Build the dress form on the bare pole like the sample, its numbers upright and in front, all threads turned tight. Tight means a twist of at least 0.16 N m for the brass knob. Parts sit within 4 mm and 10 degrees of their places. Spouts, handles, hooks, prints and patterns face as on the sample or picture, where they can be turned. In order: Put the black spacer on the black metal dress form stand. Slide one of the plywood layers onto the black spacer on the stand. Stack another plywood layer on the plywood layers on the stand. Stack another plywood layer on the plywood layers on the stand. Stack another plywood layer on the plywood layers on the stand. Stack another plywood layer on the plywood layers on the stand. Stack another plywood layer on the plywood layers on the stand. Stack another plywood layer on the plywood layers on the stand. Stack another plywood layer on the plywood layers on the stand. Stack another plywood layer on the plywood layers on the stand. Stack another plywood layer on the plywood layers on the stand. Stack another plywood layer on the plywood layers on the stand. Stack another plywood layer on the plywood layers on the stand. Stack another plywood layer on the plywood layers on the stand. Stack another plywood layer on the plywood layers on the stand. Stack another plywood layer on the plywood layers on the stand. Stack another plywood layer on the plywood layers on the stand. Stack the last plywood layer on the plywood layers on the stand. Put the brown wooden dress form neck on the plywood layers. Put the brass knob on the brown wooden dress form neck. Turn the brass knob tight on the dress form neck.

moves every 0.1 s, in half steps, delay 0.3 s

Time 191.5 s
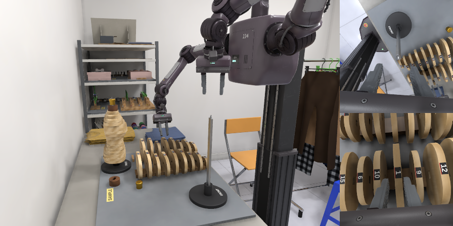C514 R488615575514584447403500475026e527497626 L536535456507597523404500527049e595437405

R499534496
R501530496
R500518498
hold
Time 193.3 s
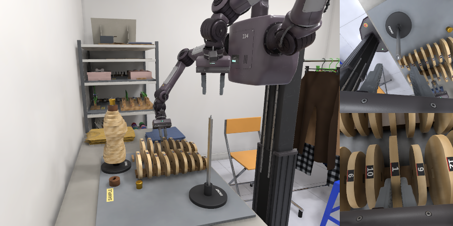C514 R487623574514584447403500474015e524501622 L536535456507597523404500527049e595437405

R513416459494502511500
R518430438493502519500
R522442422490502527500
R524452410490502531500
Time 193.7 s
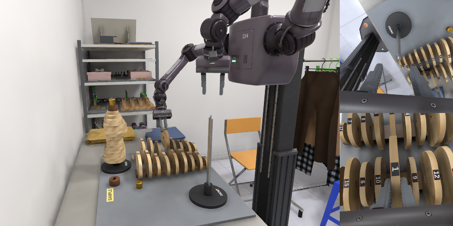C514 R488606572512584447403497475015e532493630 L536535456507597523404500527049e596437405

R525456404488502533500
R527456401487502535500
R529456403487502537500
R529454405487502537500
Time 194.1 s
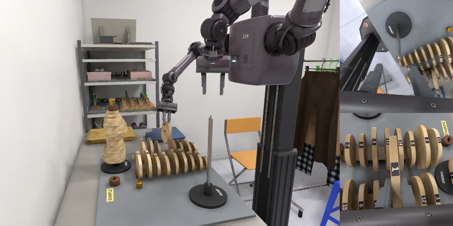C514 R492593556495581442405478477015e542490636 L536535456507597523404500527049e595437405

R531452405485500534500
R532450407485500534500
R532448409485500534500
R534444412483498534500
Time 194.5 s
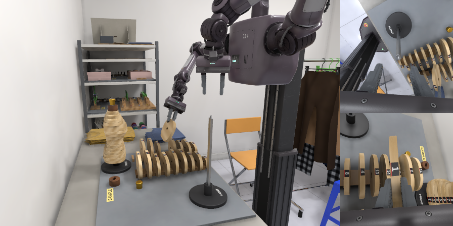C514 R497583534473571436415451482015e543491636 L536535455507597523404500527049e595437405

R535440416483496534500e445544456
R537436418482496532500e442550448
R539434420482496532500e448564437
R544440425483498534500e455582425
